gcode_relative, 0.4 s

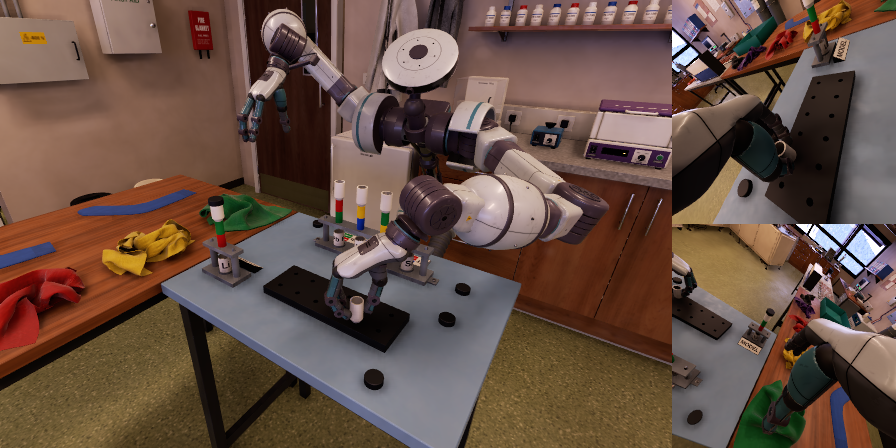R 658 -218 1151, 0 0 -100, 100 0 0, 119, tips 21 -14 152, 30 130 154, 6 130 155. L 896 244 907, 1 0 -100, -71 70 0, 23, tips 21 -35 153, 34 -77 155, 9 -80 155. Camera 1387 544 1374, -73 -52 -45, -59 81 1

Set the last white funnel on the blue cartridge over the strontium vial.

T2 G91 G1 X-3.1 Y0.1 Z21.2 A0.0 B0.0 C0.0 S6.6
T2 M100 (thumb) 0.3 -1.1 -0.2
T2 M100 (index) -0.2 1.4 0.0
T2 M100 (middle) 0.0 5.2 0.1
